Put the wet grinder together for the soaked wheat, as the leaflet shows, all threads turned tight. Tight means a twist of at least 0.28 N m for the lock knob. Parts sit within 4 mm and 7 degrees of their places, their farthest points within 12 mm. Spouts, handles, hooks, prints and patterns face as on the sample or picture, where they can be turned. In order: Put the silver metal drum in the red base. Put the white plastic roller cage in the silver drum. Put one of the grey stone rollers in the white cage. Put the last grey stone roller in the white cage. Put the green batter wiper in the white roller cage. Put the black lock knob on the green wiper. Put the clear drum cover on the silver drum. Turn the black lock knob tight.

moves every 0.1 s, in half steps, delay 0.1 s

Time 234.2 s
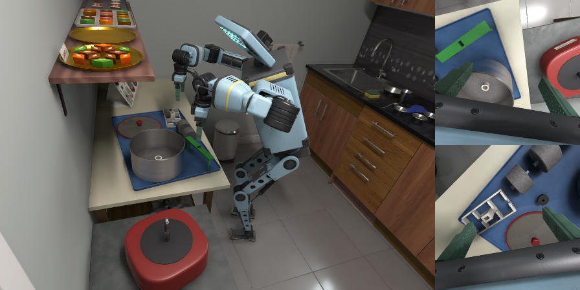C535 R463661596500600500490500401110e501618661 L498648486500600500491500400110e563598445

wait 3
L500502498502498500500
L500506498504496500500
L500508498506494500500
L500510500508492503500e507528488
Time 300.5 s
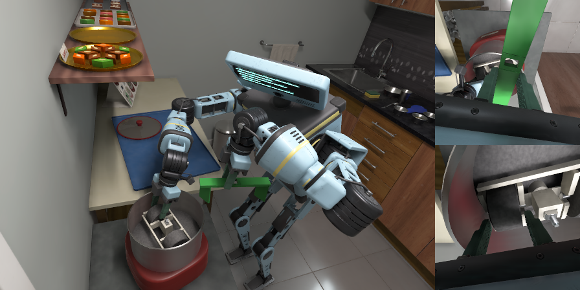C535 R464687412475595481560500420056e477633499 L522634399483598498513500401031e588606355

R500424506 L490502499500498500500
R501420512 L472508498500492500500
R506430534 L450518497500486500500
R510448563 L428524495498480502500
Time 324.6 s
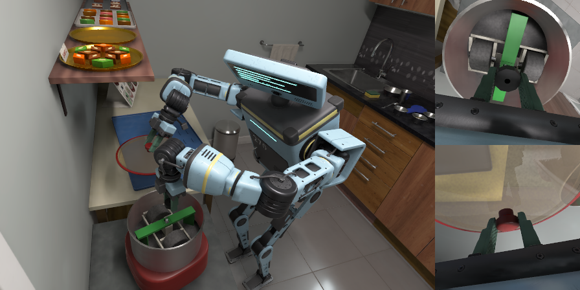C535 R448656461454582466560500420035e467621556 L478668401500600501560500420037e551621376

L494538494
L498528498
L500516500
hold
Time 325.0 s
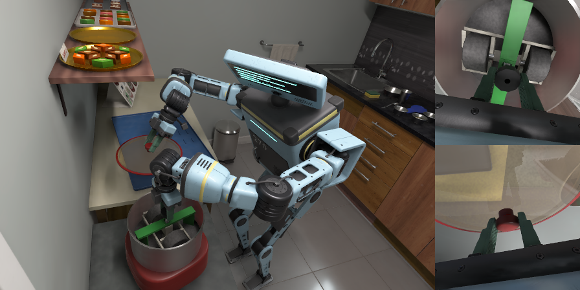C535 R448656461454582466560500420035e467621556 L476675399500600501559500420037e550625377

hold
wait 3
L500500502
hold
hold
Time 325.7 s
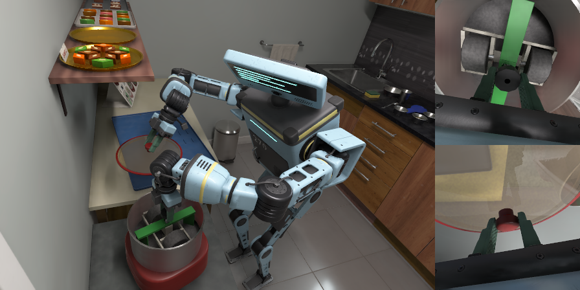C535 R448656461454582466560500420035e467621556 L476676399500600501560500420037e550626377

hold
L500506502
L500510502
L500512502
L500512500
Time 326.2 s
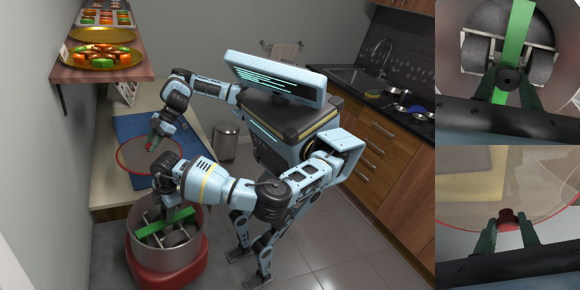C535 R448656461454582466560500420035e467621556 L476677400500600501560500420037e550626377

L500512500
L500510500
hold
hold
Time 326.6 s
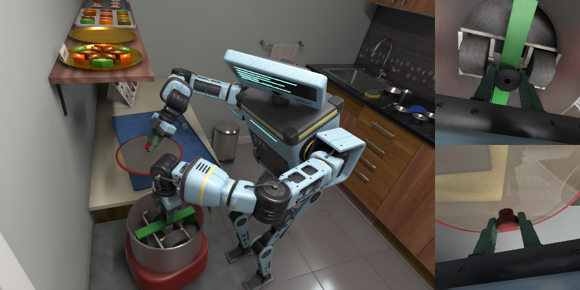C535 R448656461454582466560500420035e467621556 L476680400500600500560500420037e550628377

hold
L500502502
L500506502
L500510502
L500510502500508500500e500498500
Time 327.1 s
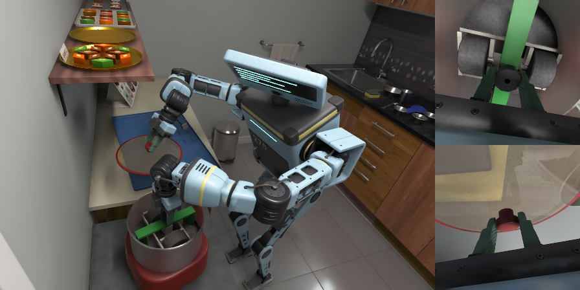C535 R448656461454582466560500420035e467621556 L476681400500600500560500420037e549628377

L500506502500544500500e504496498
L500502502500582500500
L500502502500602500500
L500502502500606500500
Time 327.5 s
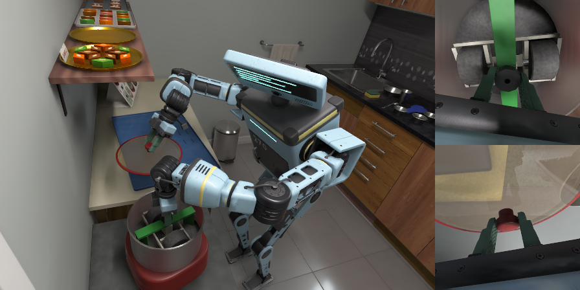C535 R448656461454582466560500420035e467621556 L476681399500600500523500403037e550628377

L500502502500606500500e500500500
L500502504500606500500
L500502504500608500500
L500502504502608500500e498500502
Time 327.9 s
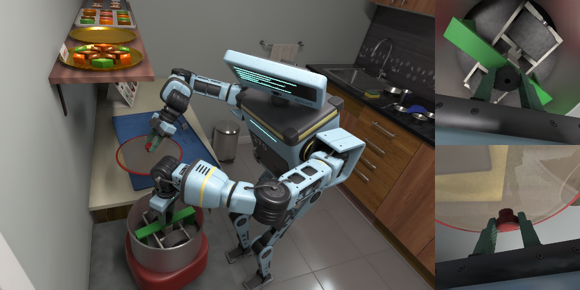C535 R448656461454582466560500420035e467621556 L476682399500600500457500410037e550628377

L500502504502608500500
L502502504500606500500
L502502504500606500500
L502502504502606500500e500500500
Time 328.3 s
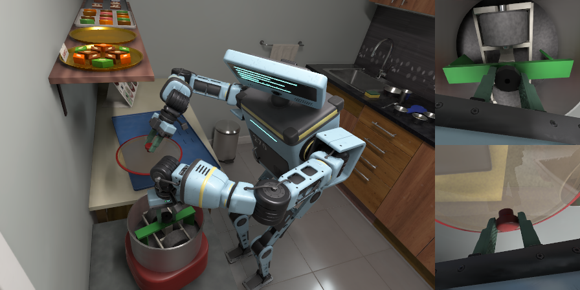C535 R447656461454582466560500420035e467621556 L476682399500600500403500476037e550629377

L502502504502608500500
L502502504500608500500
L502502504502608500500
L502502504502606500500e498500500
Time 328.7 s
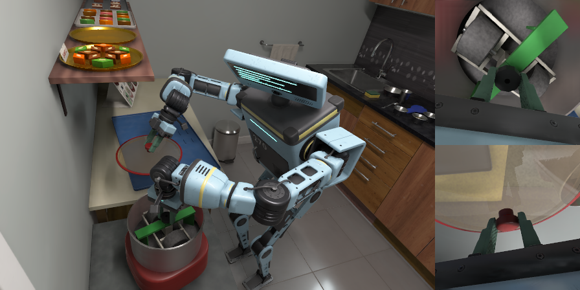C535 R447656461454582466560500420035e467621556 L476682399500600500414500551037e550629377

L502502504500608500500
L502502504502608500500
L502502504502606500500e500500500
L502502504500600500500
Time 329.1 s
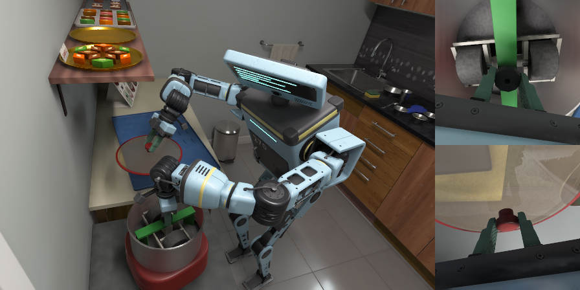C535 R448656461454582466560500420035e467621556 L476682399500600500475500597037e549630377

L502502504502564500500
hold
hold
L502502502500502500500
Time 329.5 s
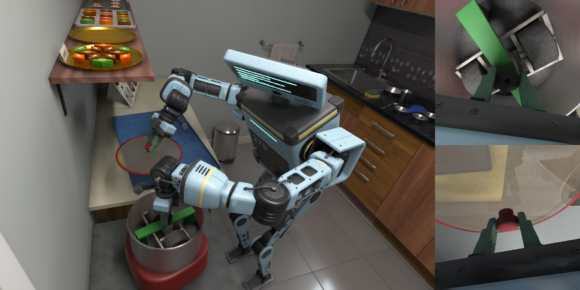C535 R448656461454582466560500420035e467621556 L476682399500600500513500599037e549629377

hold
hold
L502502502502500500510
hold
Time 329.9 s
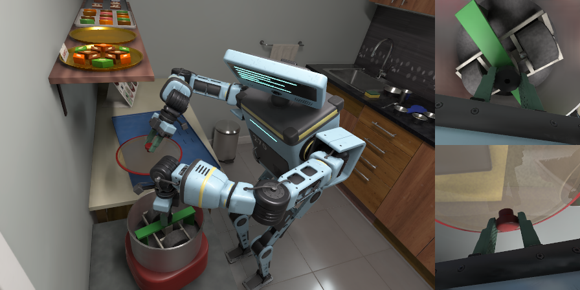C535 R448656461454582466560500420035e467621556 L476682399500600500513500599037e549629377

hold
L500500500500500500500
L500500500500492500500
L500500500500454500500
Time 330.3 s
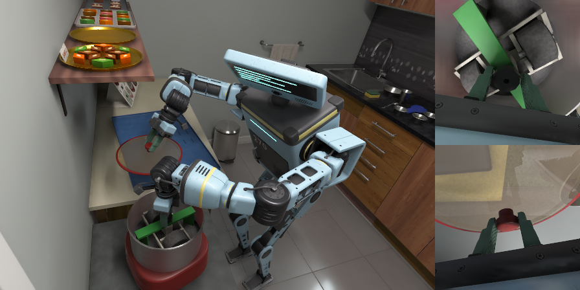C535 R448656461454582466560500420035e467621556 L476682400500600501513499599047e550630377

L500500500500414500500e500496500
L500500500500396500500
L500500500500392500500
L500502500500390498500e498498502
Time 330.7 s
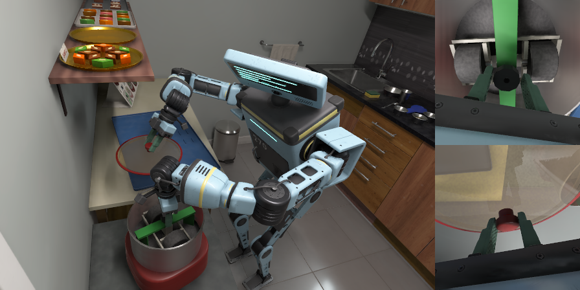C535 R448655461454582466560500420035e467621556 L476682400500600501463499593047e550629377

L500500500500390498500
L500498500500390500500
L502500500500392500500e500498498
L500500500500390500500
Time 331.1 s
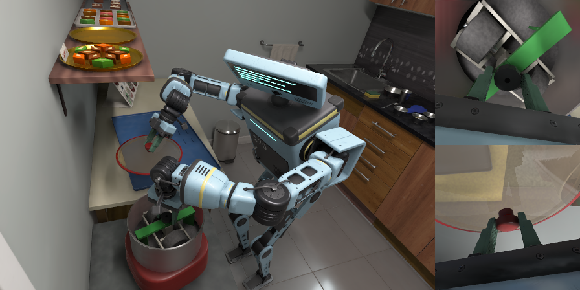C535 R448656461454582466560500420035e467621556 L476682400500600501407500537047e550629377

L500500500500390500500
L500500500500392500500e502498498
L500500498500392498500
L500500498500390498500
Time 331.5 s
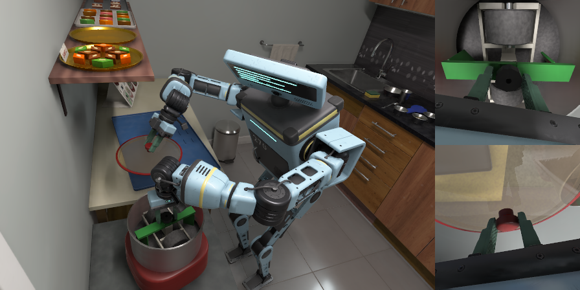C535 R448656461454582466560500420035e467621556 L476682400499600501414500449047e550629376

L500500500500392500500e500496500
L500500502500392500500
L500500500500390500500
L500500500500392500500e500498500
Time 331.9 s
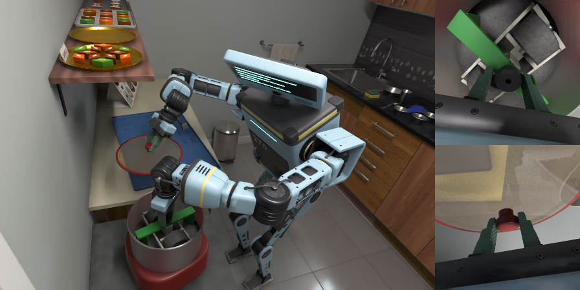C535 R448655461454582466560500420035e467621556 L476682400500600501477500403047e550629377

L500500500500392500500
L500500500500390500500
L502500500500390498500e498496502
L500500500500390500500
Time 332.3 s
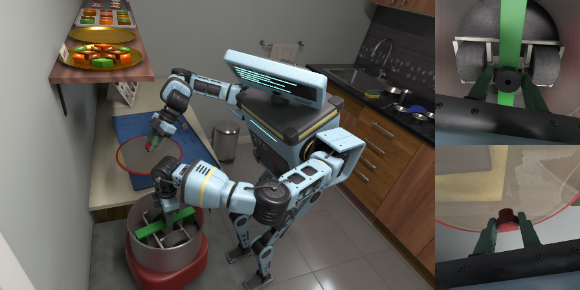C535 R448656461454582466560500420035e467621556 L476682400500600500555500416047e550629377

L500500500500392500500
L500500500500392500500e502496500
L500498500500392500500
L500498500500390500500
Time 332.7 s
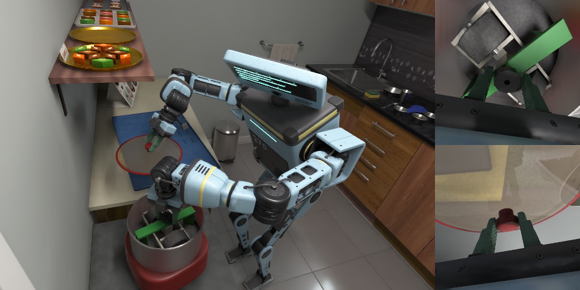C535 R448655461454582466560500420035e467621556 L476682400500600500598500481047e549628377

L502502500500390500500e500496500
L500500500500392500500
L500498500500398500500
L500502502500436500500
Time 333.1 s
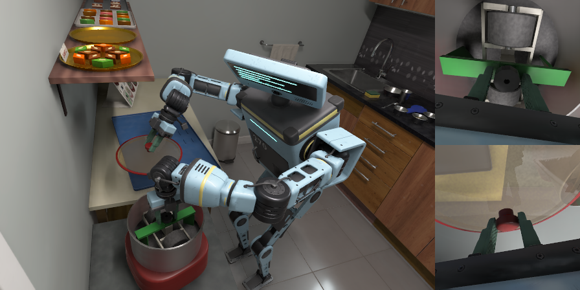C535 R448655461454582466560500420035e467621556 L476682400500600500587500550047e549627377

L500500500500476500500
hold
L500500500500500500460
L500500500500502500460
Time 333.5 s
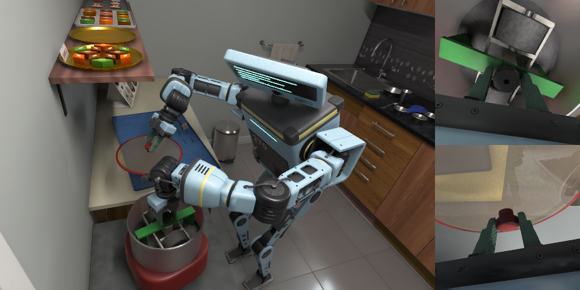C535 R448656461454582466560500420035e467621556 L476682400500600500569499573047e549628377

L500500500500502500460
hold
L502500502500508500500
L502500502500544500500e502496498
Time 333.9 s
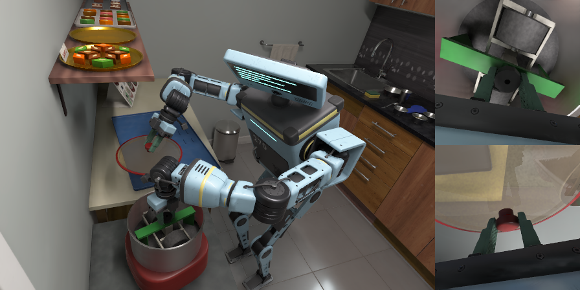C535 R447656461454582466560500420035e467621556 L476682399500600500569500572037e549628377

L502500502500584500500
L502500502500606500500
L502500502500610500500e500500500
L502500502500610500500
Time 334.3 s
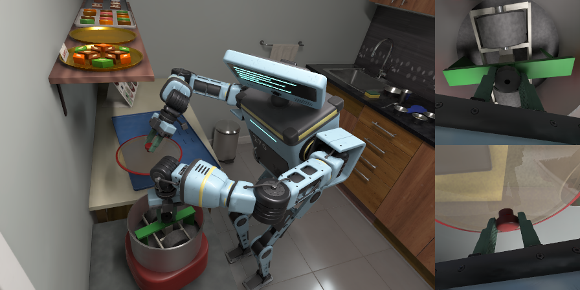C535 R447656461454582466560500420035e467621556 L476682399500600500598500519037e549628377

L502500502500612500500
L502500502500612500500e498502500
L500500502500610500500
L500500502500610500500
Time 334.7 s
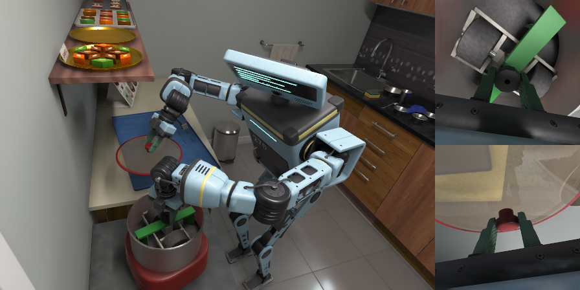C535 R448656461454582466560500420035e467621556 L476682399500600500582500443037e550628377

L500500502500612500500e500500500
L500500502500612500500
L500500502500610500500
L500500502500610500500e500500500
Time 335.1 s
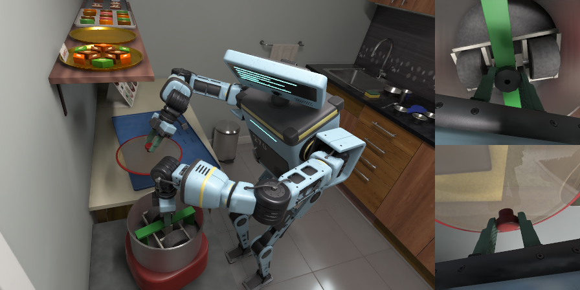C535 R448656461454582466560500420035e467621556 L476682399500600500515500401037e550628377

L500500502500610500500
L500500504500610500500
L500500504500610500500e498500502
L500500504500610500500
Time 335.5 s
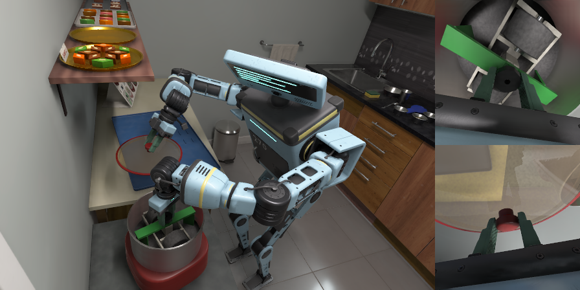C535 R448656461454582466560500420035e467621556 L476682399500600500438500421037e550629377

L500500504500610500500
L500500504500610500500e498500502
L502500504502610500500
L502500504502610500500
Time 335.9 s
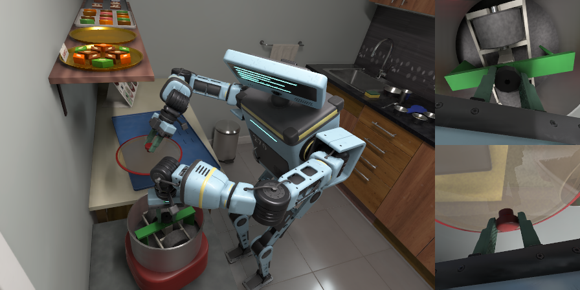C535 R448656461454582466560500420035e467621556 L476682399500600500401500490037e550629377

L502500504500610500500e500500500
L502500504500610500500
L502500504500610500500
L502500504502610500500e500500500
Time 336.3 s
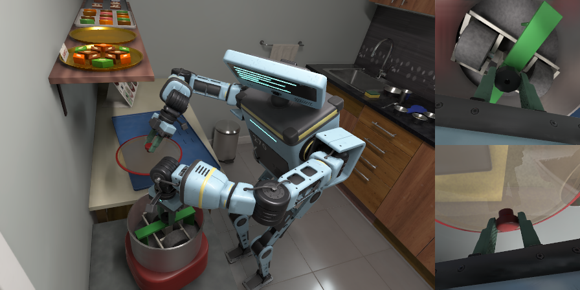C535 R447656461454582466560500420035e467621556 L476682399500600500424500565037e550629377

L502500504500610500500
L502500504500610500500
L502500504500604500500
L502500504500566500500
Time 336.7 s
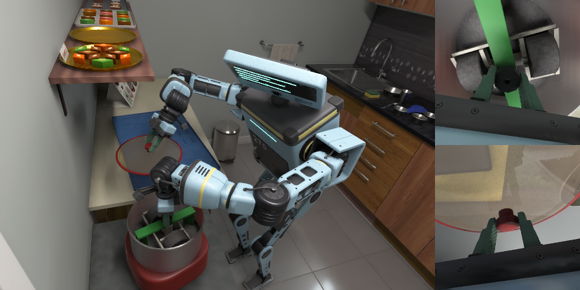C535 R447656461454582466560500420035e467621556 L476682399500600500493500600037e549630377

hold
hold
hold
L502500502500502500510
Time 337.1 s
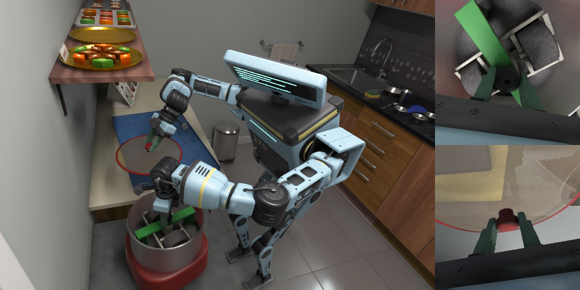C535 R447656461454582466560500420035e467621556 L476682399500600500513500599037e549630377

hold
L502500502500500500500
hold
L500500498500474500500e500492500
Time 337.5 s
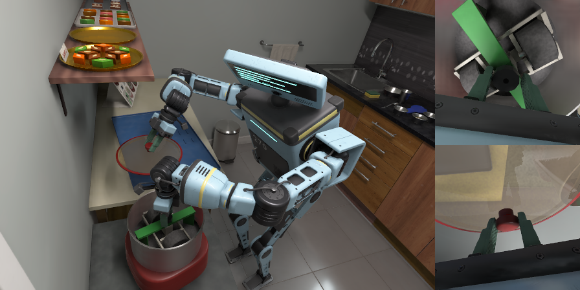C535 R448656461454582466560500420035e467621556 L476682400500600500514500599047e549630377

L500500498500432500500
L500500500500402500500
L500502502500392500500e500500500
L500500500500390500500
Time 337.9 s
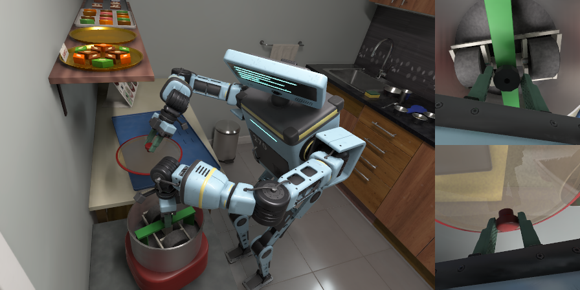C535 R448656461454582466560500420035e467621556 L476683400500600500462500592047e550630377

L500498500500392500500
L500500500500390500500e500496500
L500500500500390500500
L500498500500392500500
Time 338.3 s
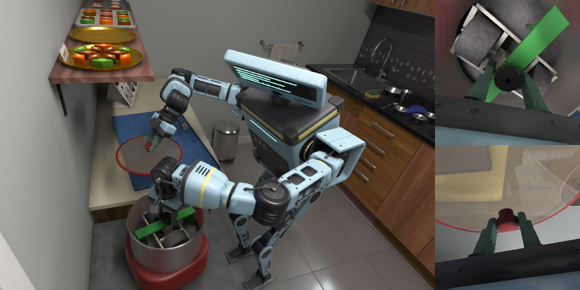C535 R448656461454582466560500420035e467621556 L476682400500600500407500536047e550630377

L500500500500392500500e500498500
L500500500500390500500
L500500500500392500500
L500502500500392500500e500498500
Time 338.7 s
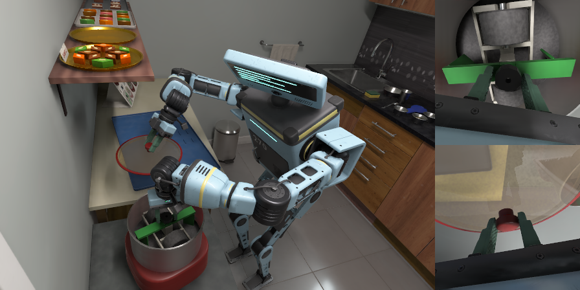C535 R448655461454582466560500420035e467621556 L476682400500600500405500467047e550629377

L500500500500392500500
L500498500500390500500
L500500500502390500500e500496500
L500500500502390500500
